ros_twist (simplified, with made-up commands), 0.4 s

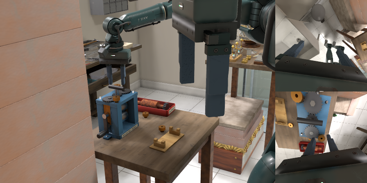R 531 -398 176, 0 0 -100, 95 -32 0, 38. L 455 382 414, 0 0 -100, 0 -100 0, 110. Base. Camera 577 769 561, -10 -93 -35, -99 12 -4

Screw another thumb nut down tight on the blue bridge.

right_twist: {linear: {x: -0.107, y: 0.075, z: 0.024}, angular: {x: 0.00, y: 0.00, z: 1.98}}
right_gripper: {position: 0.038}
left_twist: {linear: {x: 0.000, y: 0.000, z: 0.000}, angular: {x: 0.00, y: 0.00, z: 0.00}}
left_gripper: {position: 0.110}
cmd_vel: {linear: {x: 0.000, y: 0.000}, angular: {z: 0.000}}
